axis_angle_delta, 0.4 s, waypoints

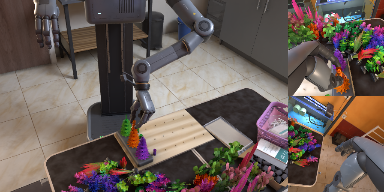R 500 -234 515, 0 0 -100, 100 0 0, 96, tips 17 -13 122, 29 106 123, 6 107 125, -18 107 121. L 570 36 152, 15 -43 -89, -81 -57 13, 9, tips 15 -29 123, 25 -64 125, 6 -44 66, -13 -42 58. Camera 1417 -82 929, -79 14 -60, 15 99 3

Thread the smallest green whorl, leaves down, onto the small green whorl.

right position: 0.0 0.0 0.0
left position: -0.4 1.1 0.3; gripper: 1.2; thumb: 0.1 0.2 0.0; index: 0.1 -0.3 0.0; middle: 0.0 0.0 0.9; ring: 0.0 0.2 0.7
